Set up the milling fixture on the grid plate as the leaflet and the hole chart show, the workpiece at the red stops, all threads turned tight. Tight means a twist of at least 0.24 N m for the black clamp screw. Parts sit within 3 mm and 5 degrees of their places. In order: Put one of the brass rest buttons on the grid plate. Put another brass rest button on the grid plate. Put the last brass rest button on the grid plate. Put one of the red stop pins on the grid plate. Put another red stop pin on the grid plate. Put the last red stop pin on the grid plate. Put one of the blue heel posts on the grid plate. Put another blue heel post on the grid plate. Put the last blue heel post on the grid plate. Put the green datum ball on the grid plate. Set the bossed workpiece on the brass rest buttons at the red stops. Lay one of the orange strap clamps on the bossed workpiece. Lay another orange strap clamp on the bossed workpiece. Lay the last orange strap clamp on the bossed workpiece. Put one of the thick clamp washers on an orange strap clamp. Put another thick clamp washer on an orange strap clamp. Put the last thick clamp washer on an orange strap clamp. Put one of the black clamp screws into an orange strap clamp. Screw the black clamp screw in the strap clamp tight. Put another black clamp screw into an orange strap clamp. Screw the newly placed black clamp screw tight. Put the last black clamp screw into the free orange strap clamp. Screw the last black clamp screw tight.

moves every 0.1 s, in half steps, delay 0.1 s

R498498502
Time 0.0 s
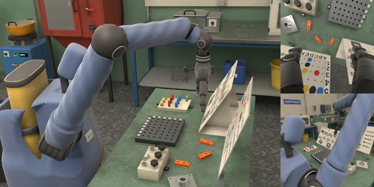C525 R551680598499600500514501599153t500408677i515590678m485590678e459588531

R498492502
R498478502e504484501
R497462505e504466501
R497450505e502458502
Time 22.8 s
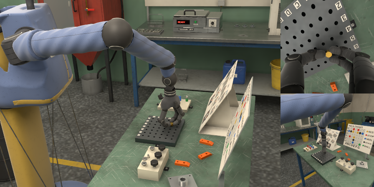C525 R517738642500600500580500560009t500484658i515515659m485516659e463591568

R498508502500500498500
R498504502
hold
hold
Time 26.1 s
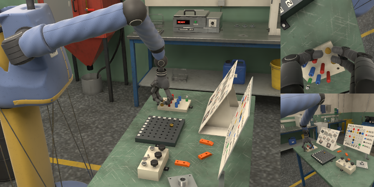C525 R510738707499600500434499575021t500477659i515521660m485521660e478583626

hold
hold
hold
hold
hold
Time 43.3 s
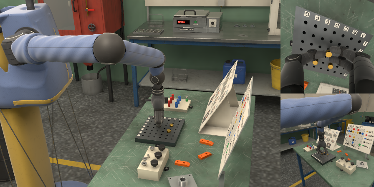C525 R502734639499600500506500600010t500484658i515516659m485516659e456600554

R498508502502500498500
R498508500
R498508500502500498500
R498508500502500498500
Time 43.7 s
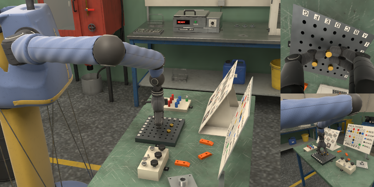C525 R502736639500600501506499600010t500484658i515516659m485516659e455603553

R498508502502500498500
R498508502504500497500
R498508502
R498508500502502498500
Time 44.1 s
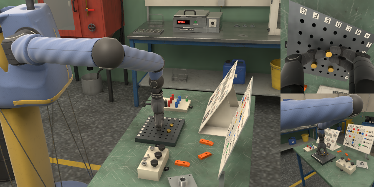C525 R502738639501600503506497600010t500484658i515516659m485516659e455604551

R498506502t500501500i500499500
hold
R498498502
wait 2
Rm500499500
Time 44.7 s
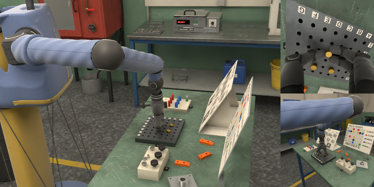C525 R502740639502600503506496600010t500484658i515516660m485516659e454606550

Rt500499500i500499500m500499500
Rt500498500i500502500m500502500
Rt500497500i500503500m500503500
Ri500503500
hold
Rt500498501
hold
R498492502
R498482502
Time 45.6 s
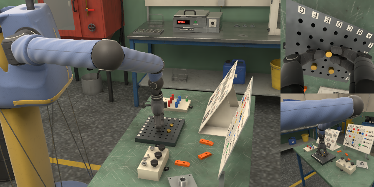C525 R502740639502600503506496600015t500481657i515519659m485519660e454606550

R498468502t500499500
R496456503t500499500e493476495
R496452503m500501500e491468493
R498454502
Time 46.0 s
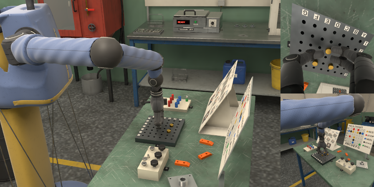C525 R502734639502600503506496600017t500480658i515519660m485519660e453602550

R498468502
R500484502
hold
hold
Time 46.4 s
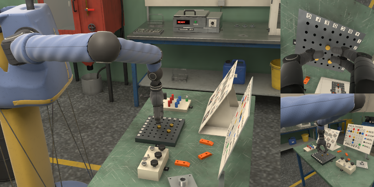C525 R502728639502600503506496600018t500480658i515519660m485519660e452598549

hold
Rt500497503i500503503m500503503
Rt500486512i500518514m500518514
Rt500458522i500543521m500543521
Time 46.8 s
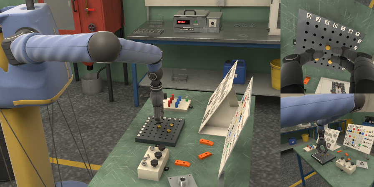C525 R502728639502600503506496600022t500478660i515521662m485522662e452598549

Rt500440516i500557515m500557515
Rt500448504i500550503m500549503
Rt500473497i500528497m500528497
Rt500488497i500513497m500513497
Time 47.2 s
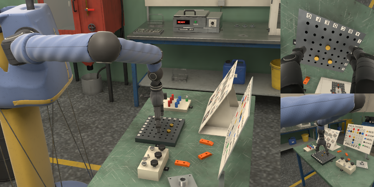C525 R502728639502600503506496600145t500415679i515583680m485583680e452598549

hold
Rt500497499
R499488504500498500500t500508500i500491500m500491500
R499470506t500512500i500488500m500488500
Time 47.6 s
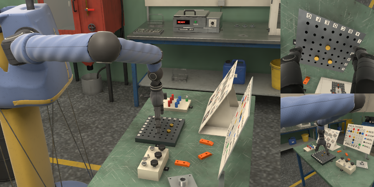C525 R502727639502600503506496600153t500409677i515590678m485590678e452598549

R502456514500496500500t500511499i500489499m500489499
R506452527500496500500t500508499i500489499m500490499
R511460543500494500500t500506500i500488500m500489500
R515474556500494502500t500506500i500487500m500488500e527486540
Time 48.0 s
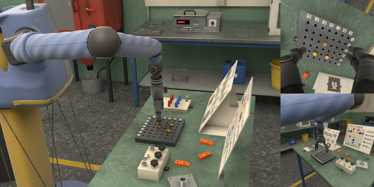C525 R503719643502600504503496600128t500423677i515573678m485574678e452594551

R516488560502494502500t500506500i500487500m500487500e530494546
R516494562502494500500t500507500i500488500m500488500
R516498560502494500500t500508500i500487500m500488500
R516498560500492500500t500509499i500487500m500488500
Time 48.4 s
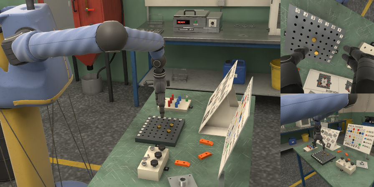C525 R507717657501600505498495600101t500433677i515556678m485557678e460592563

R516498562500492500500t500509499i500488500m500488500
R516496564502494500500t500510500i500488500m500488500e528504550
R516496562502494500500t500510500i500488500m500488500e526504548
R518496562502492500500t500510500i500488500m500488500e524504549
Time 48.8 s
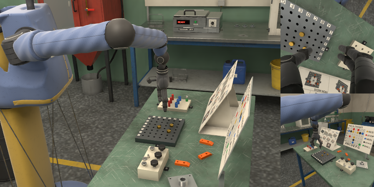C525 R511717671500600506493494600074t500445676i515540678m485542678e467592574

R516498560502492500500t500512500i500488500m500488500e522504549
R516498560502492500500t500512500i500488500m500488500
R516498562502492500500t500512500i500488500m500488500
R518498564502492500500t500512500i500490500m500489500
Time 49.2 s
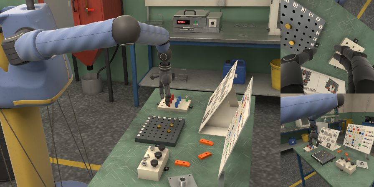C525 R515717682499600507487493599049t500458676i515528678m485529678e470592583

R516498562502492500500t500512500i500495500m500495500
R516498562502494500500t500512500i500497500m500496500
R516496562500494500500t500512500e517502556
R516496562500492500500t500501500i500497500m500497500e518504562
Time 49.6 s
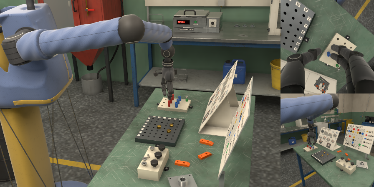C525 R519717695498600508482492598026t500473676i515520678m485521678e475594595

R516496562502492500500t500502499i500495499m500495499e516506558
R516498562502494500500t500501500i500499500m500499500
R518498562502494500500t500505499i500499499m500499499
R516498562502494500500t500506499i500498499m500498499
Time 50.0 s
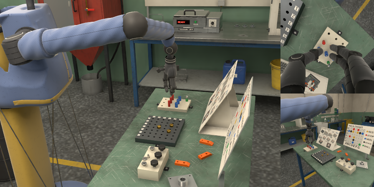C525 R523717708497600508477491597019t500476676i515517678m485518678e478594608

R516502560500494500500t500499500i500502500m500501500
R516508560500494498500t500501500i500500501m500499500
R512518549t500500501i500503501m500503501e508516551
R504526528502498500500m500502501e507522529
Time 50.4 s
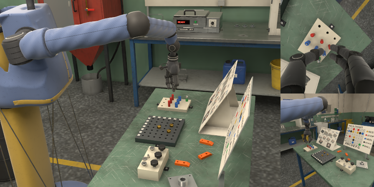C525 R527718721497600508472491596017t500479676i515518678m485517677e481596621

R502522512t500500501e504520514
hold
R498498500500500498500
hold
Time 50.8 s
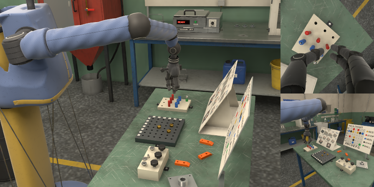C525 R528722723496600509472490595018t500479677i515519678m485519678e481599625

hold
hold
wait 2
R498518502
R499538504
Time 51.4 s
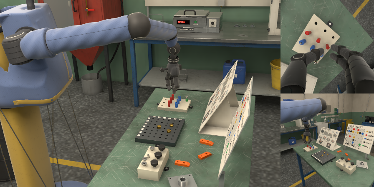C525 R528722723497600509472491595018t500479677i515519678m485519678e481599625

R499548504
R498546502t500501500
R498534502500500500500t500504499i500498499m500497499
R498520502t500502500i500498500m500498500
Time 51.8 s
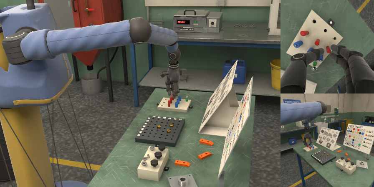C525 R528732724496600509472491595018t500479677i515519678m485519678e482605626

R498508500t500503499m500498499
Rt500500501m500499500
R498498502i500499500
Rt500503500i500496500m500497500
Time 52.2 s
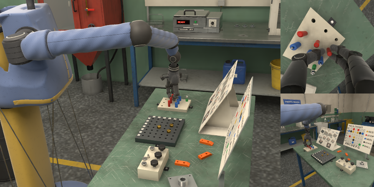C525 R528735724496600509472490595013t500482677i515518678m485517678e482607626

Rt500506499i500495500m500496500
Ri500495500m500496500
Rt500505500i500495500m500496500
Rt500504500i500495500m500496500
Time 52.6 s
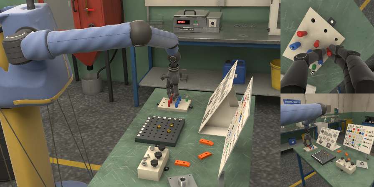C525 R528735724496600509472490595004t500487676i515513678m485513678e482608627

Rt500499500i500495500m500496500
Ri500495500m500495500
Rt500502499i500498499m500499500
Rt500507498i500497498m500498499
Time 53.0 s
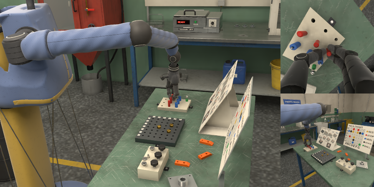C525 R528735724496600509472490595001t500486677i515509679m485509678e482607627

Ri500497498
hold
hold
R498486502498500500500
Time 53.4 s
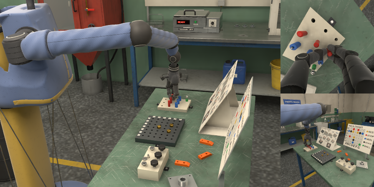C525 R528735724496600509472490595000t500489676i515509678m485510678e482608627

R498474502
R498466502
R496460499500498500500e498478498
R497446484500490502500e494460489
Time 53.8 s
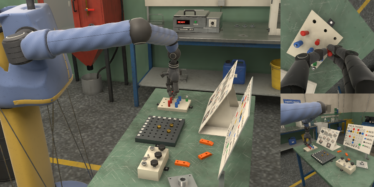C525 R528730724496600508472491595000t500489676i515509678m485511678e482605627

R498434464500482502500
R497448434500476500500
R497472407500470500500
R499490395500468500500e484474428
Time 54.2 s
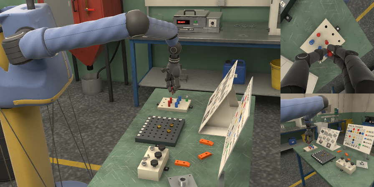C525 R527719710495600508455491589000t500489676i515509678m485511678e479593614

R499496393500466500500e483474430
R497498393498464500500e481478432
R497496395498464500500e480480436
R499496393500464500500e478480439
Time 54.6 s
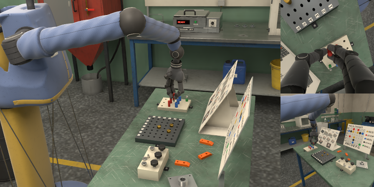C525 R527719689494600507436491576000t500489676i515509678m485511678e476589602

R497496391500464502500e476478439
R497496393500464502500e475478443
R497498395500464500500
R499498395498466500500
